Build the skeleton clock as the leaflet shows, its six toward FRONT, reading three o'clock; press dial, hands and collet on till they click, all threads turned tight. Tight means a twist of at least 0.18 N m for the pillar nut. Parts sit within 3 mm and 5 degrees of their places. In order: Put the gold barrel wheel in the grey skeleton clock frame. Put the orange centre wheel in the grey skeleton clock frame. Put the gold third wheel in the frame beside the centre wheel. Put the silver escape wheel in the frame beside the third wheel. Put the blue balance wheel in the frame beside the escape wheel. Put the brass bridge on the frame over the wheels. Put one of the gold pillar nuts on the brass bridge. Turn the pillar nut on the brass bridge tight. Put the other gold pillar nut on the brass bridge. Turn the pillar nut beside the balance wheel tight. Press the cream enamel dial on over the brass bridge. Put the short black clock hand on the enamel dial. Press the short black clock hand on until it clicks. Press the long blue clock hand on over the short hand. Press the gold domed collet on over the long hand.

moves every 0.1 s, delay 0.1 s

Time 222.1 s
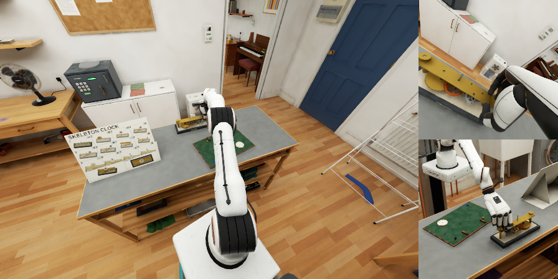C546 R494673489500600501469499595012t525543655i525592656m509562606r486557594l469555585e517583359

R519501506t499499500
R521499502i500498500
R519500499
R510499505i500495499
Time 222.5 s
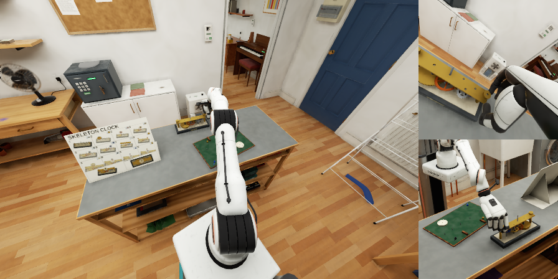C546 R501673491500600500469500595013t524542655i524593657m509562606r486557594l469555585e520585360

R499499514
R493499520i500499500
R491500512i500501500
R489499498
